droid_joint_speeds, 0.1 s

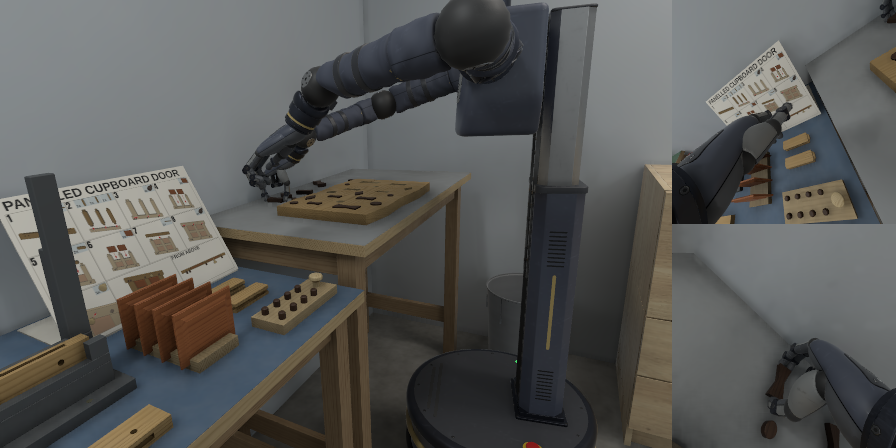R joints 73 13 -93 62 41 -58 69, 693 -46 857, 2 0 -100, 100 -5 2, 50, tips 16 15 124, 24 81 125, 6 80 125, -10 40 64, -21 39 57. L joints 53 88 -63 122 58 -52 44, 467 385 973, 0 0 -100, -100 0 0, 0, tips 64 -96 80, 23 -81 105, 5 -84 111, -13 -78 106, -32 -69 91. Torso joints 725. Base. Camera 92 1173 1133, 30 -91 -27, -95 -30 -5

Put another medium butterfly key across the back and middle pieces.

[0.02, 0.01, 0.02, 0.02, 0.02, -0.03, -0.02, 0.64, -0.007, 0.024, 0.001, -0.008, -0.019, -0.003, 0.001, -0.025, -0.001, 0.000, -0.001, -0.010, 0.000, 0.000, 0.000, 0.00, 0.00, 0.00, 0.00, 0.00, 0.01, 0.00, 1.00, 0.000, 0.000, 0.000, 0.000, 0.000, 0.000, 0.000, 0.000, 0.000, 0.000, 0.000, 0.000, 0.000, 0.000, 0.000, 0.000, 0.000, 0.000, 0.00]
